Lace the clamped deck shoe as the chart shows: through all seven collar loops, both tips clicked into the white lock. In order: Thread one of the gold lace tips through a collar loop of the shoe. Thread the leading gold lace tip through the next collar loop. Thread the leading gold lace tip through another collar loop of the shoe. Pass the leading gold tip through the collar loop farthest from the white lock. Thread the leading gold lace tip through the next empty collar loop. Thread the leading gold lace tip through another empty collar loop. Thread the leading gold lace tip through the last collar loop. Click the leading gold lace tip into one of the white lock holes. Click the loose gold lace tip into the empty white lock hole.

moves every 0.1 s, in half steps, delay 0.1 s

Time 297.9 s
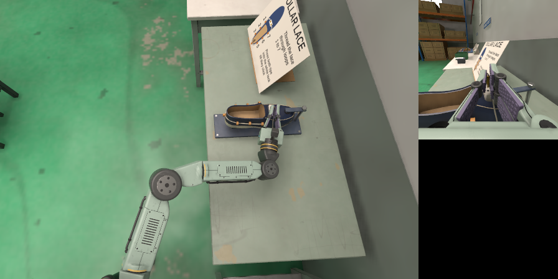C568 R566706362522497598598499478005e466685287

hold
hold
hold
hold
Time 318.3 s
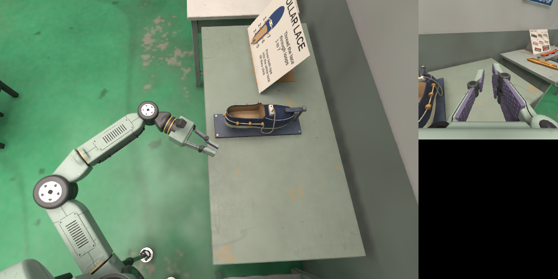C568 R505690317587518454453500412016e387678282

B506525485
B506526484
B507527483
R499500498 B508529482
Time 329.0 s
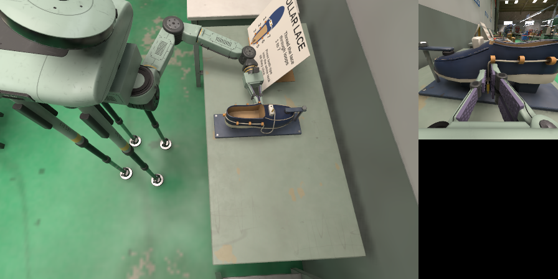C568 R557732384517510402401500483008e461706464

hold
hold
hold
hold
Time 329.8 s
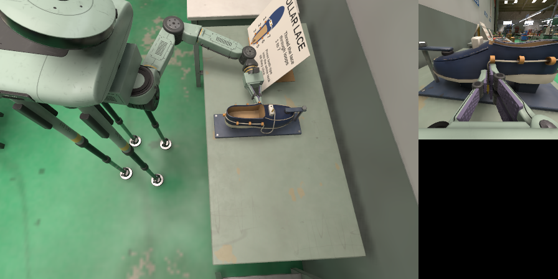C568 R557732384516511402401500484002e461706464

Re494526500
Re490554499
Re489566496
Re490572492
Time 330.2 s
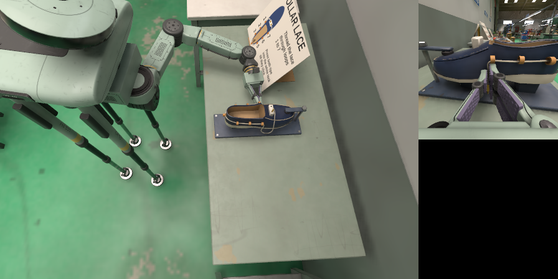C568 R557732384516511402401500484002e460715463

Re491572489
Re492572485
R501500496e495570482
R499500502e494548487
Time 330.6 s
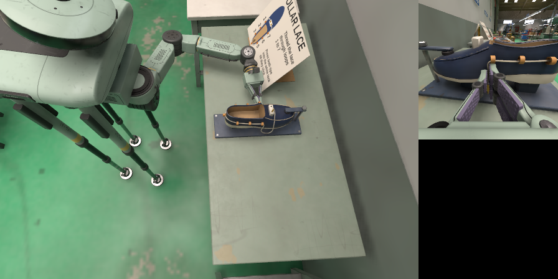C568 R558732384516511402401500484002e458729461

R501500509498496499500
R511500512500486500500
R523498514500476500500
R530488512498468499500
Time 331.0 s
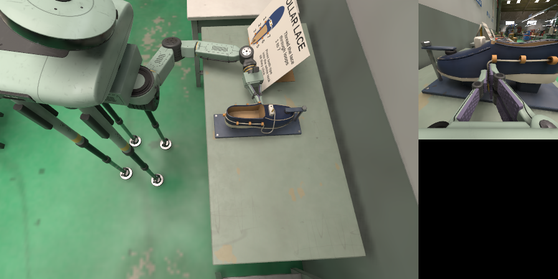C568 R559732386523511403403500477002e455732460

R532472511496464499500
R526452504496464499500
R518436502496470499500
R508428501497480497500
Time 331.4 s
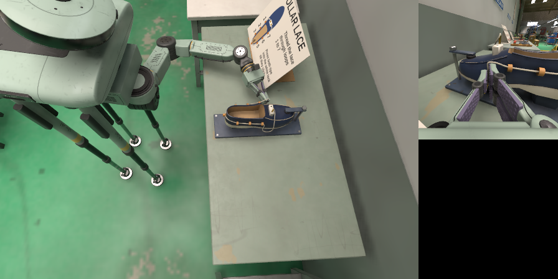C568 R565725387546508412411500454002e449729463

R503428497498490499500
R500428494e505444512
R501430492504502501500e516440509
R499432489507506504500e521434507
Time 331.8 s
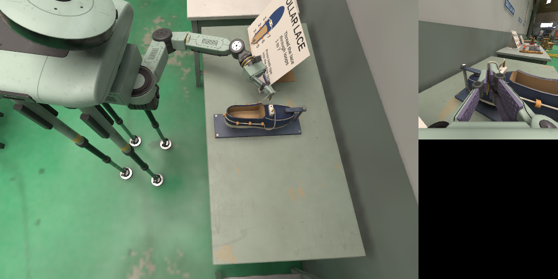C568 R566709386552508415415500448002e449718465

R501440485508508509500e522428505
R502452482510510514500e527422500
R501468477515512518500
R501482471517512518500
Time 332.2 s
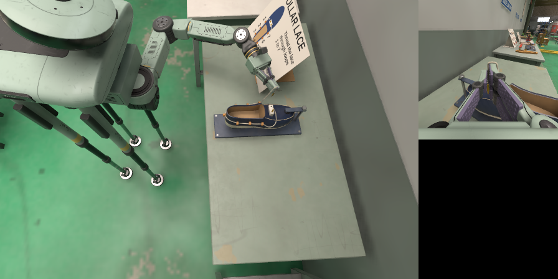C568 R566698383545518413412496453002e455701465

R499494466520510517500
R498504468522508518500
R499510470520508517500
R499512477513504513500
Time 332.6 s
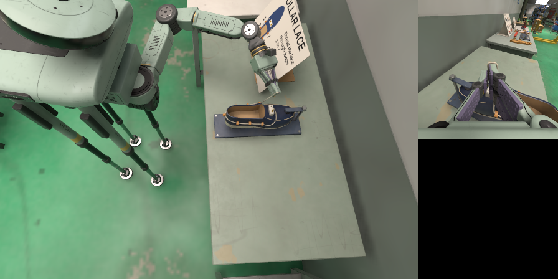C568 R566697376535537414409491459002e462686462

R499510483506500508500
R498504493
R499502497
hold
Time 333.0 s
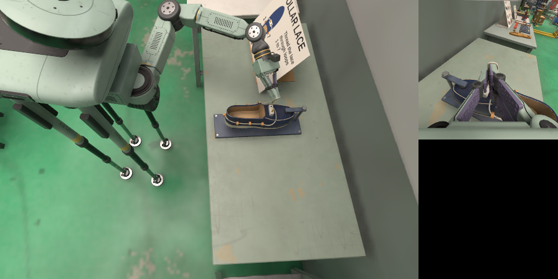C568 R566698373532542415409488459002e463684461

hold
hold
R500502500502500501500
R500506500
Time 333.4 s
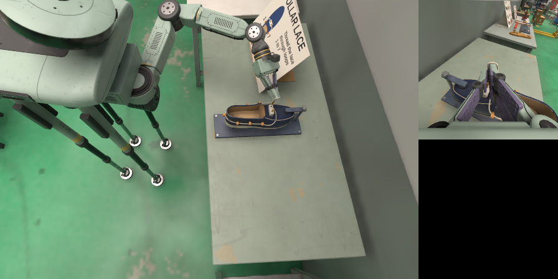C568 R566699373532542415409488459002e463683461

R501508498
R499508497
R498508499
R500508500
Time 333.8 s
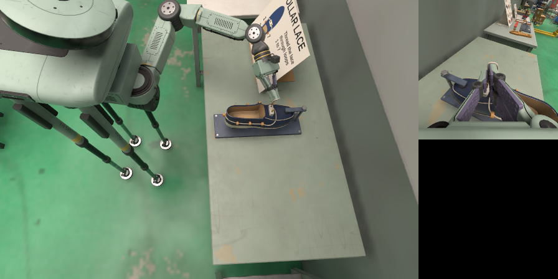C568 R566700373532543415409488459002e463684461

R502506501
R502506501
hold
R500502500
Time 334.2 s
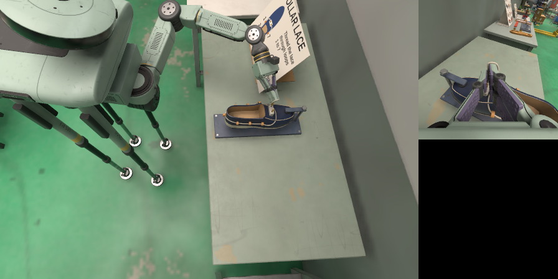C568 R566702373532542415409488459002e463685461

hold
hold
hold
Re502510501
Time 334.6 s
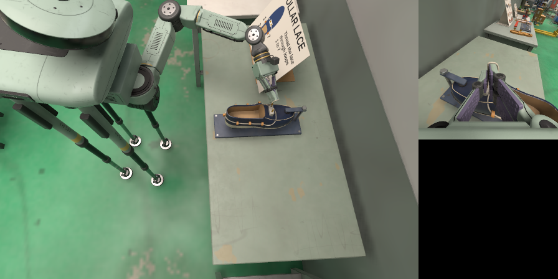C568 R566702373532542415409488459002e463685461

Re507540504
Re515568505
Re516574503
Re517576499
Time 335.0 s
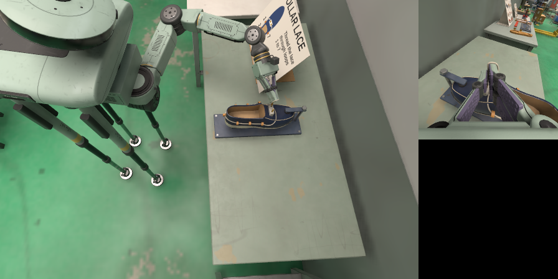C568 R566702373532542415409488459002e466696462

hold
hold
hold
hold
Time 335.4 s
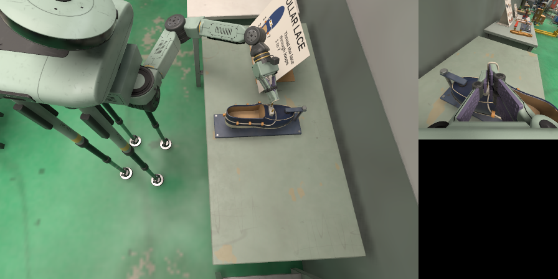C568 R566702373532542415409488459002e467702462

R500494500515500501500
R500484500527500500500
R499478497534500499500e551524479
R497482501534498499500
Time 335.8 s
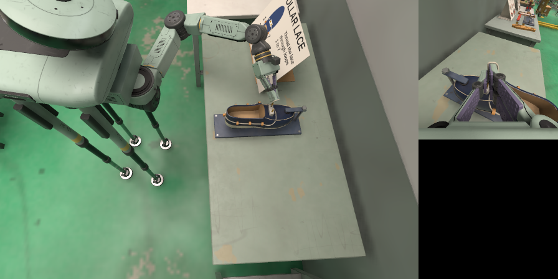C568 R565699373532553422409493458002e472699460

R504490514534492505500e557528472
R496488520535492507500e538488481
R493498529535488509500
R486500537535486509500
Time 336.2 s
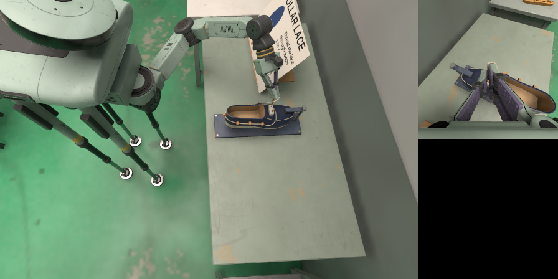C568 R565697376533572439411502454002e478695456

R484500537532486511500
R484498535532486511500
R480504536532484511500
R475510538532482512500
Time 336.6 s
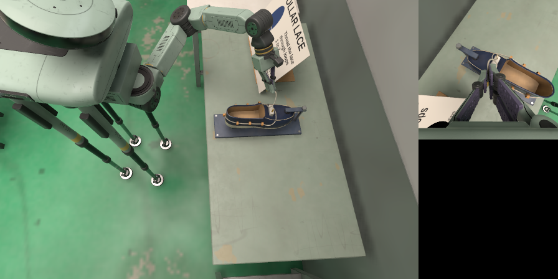C568 R561697385532588466417508444002e476681456

R470520541529480516500
R465530541525478519500
R461542542523476520500
R460548539521474519500
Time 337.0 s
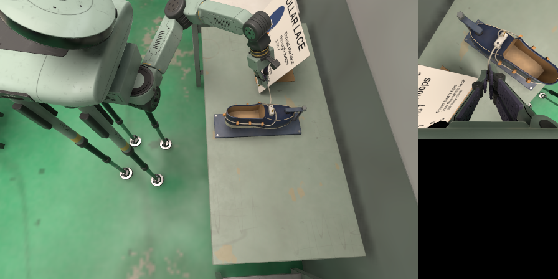C568 R555702392526596485425510435002e471673455

R458562537517472520500
R457574534512470521500
R461584529508468521500
R467592525502466520500
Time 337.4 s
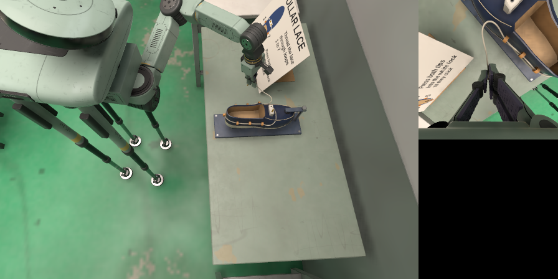C568 R546717400512599500439508421002e468672456

R477590518499466515500
R484582511496468511500
R492556504498476508500
R497536501499486504500
